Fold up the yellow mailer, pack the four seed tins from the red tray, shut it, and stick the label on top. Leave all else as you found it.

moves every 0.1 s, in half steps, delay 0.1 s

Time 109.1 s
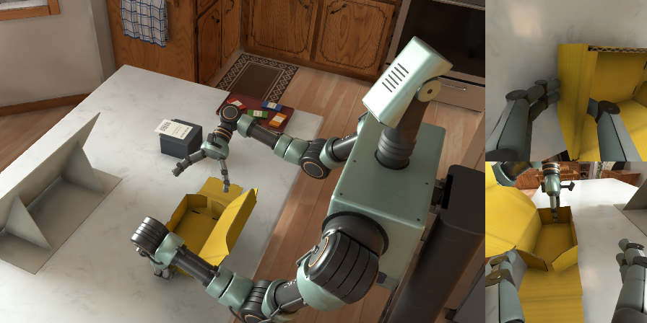C542 R480759515463541417408500540126t500415639i512584641m488584641e571741524 L465781454515593534537463585005t500507643i512484645m488484645e526748402

R475506472500502500500t500514506i500488506m500486506 L501498499
R468506464
R469506466t500509503i500490504m500490503
R471504467500502500500i500491502m500490501
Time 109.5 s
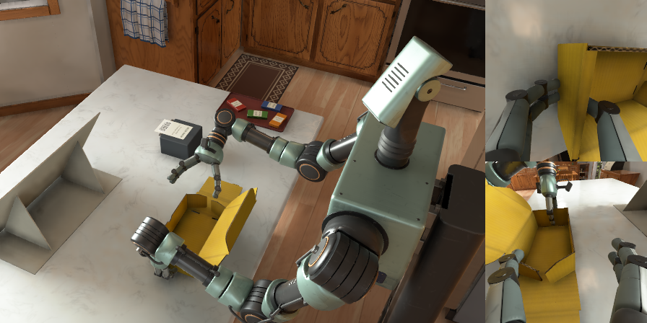C542 R475761510463541417409500541126t500427645i512574646m488573646e567741521 L465781454515593534537463585005t500507643i512484645m488484645e526748402

R473504467i500487500m500487500
R475504466501500499500t500503500i500488500m500488500
R473502464501500499500t500507500i500489500m500488500
R473500462t500511500i500488500m500488500 Lt500483492i500516493m500518492
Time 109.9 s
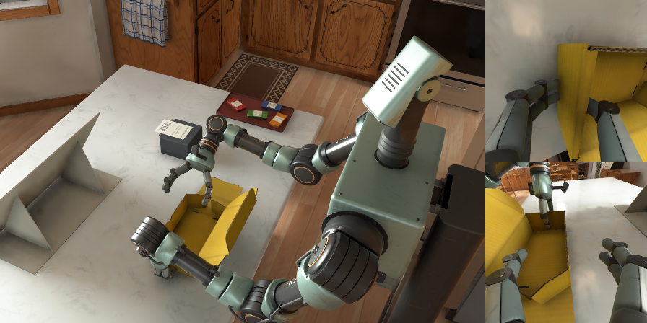C542 R468762503463541417409500541112t500431646i512560647m488559646e562740516 L465781455515593534537463585005t500507643i512484645m488484645e526748403

R476502462501500499500t500510500i500488500m500488500
R478502463t500509500i500488500m500488500
R478500463t500508500i500488500m500488500
R479500462501498499500t500509500i500488500m500488500
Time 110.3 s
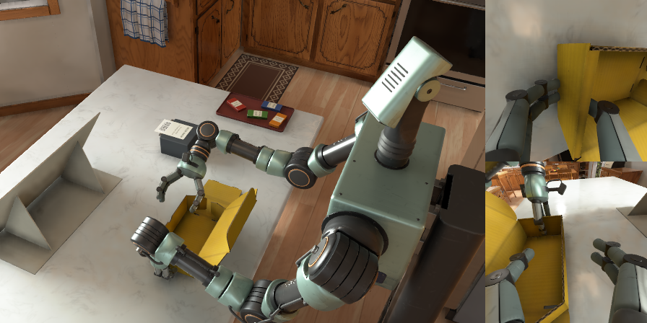C542 R463763496463542417409501541087t500442646i512547647m488545646e557739511 L465781454515593534537463585006t500507644i512484645m488484645e526748403

R479498459t500509500i500488500m500488500
R479498459501498499500t500510500i500488500m500488500
R480498460503498500500t500510500i500488500m500489500
R482496459t500510500i500495500m500495500
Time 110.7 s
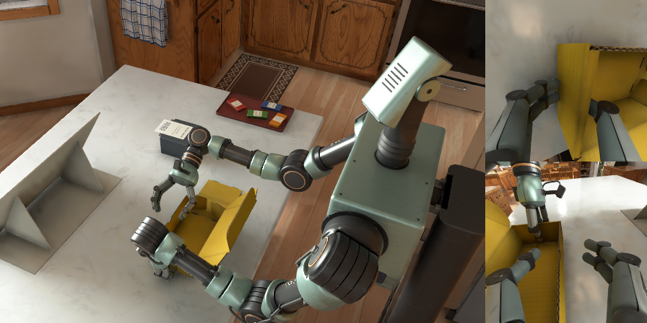C542 R458763488465543417408501540062t500453646i512533647m488531647e553737506 L465781454515593534537463585006t500507644i512484645m488485645e526748403

R483498457503498500500t500510500i500495500m500496500
R483496457t500512500i500496500m500498500
R483496457503496500500t500512500
R485496459t500503499i500497499m500496499 Li500517493m500519492
